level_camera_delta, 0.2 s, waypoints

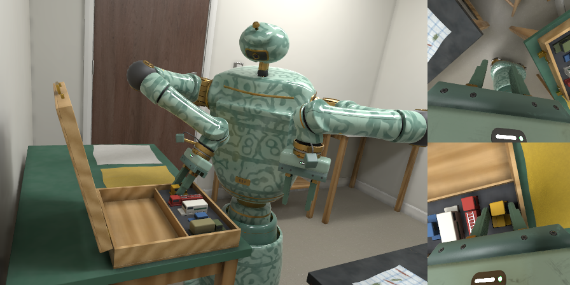R -60 412 925, -46 86 -23, -44 1 90, 39. L 244 327 734, 0 100 -1, -92 0 40, 44. Base. Camera 464, 3 26 96, 99 -12 0

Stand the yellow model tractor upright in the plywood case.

R500501500500500500515 L500500500 B500500500
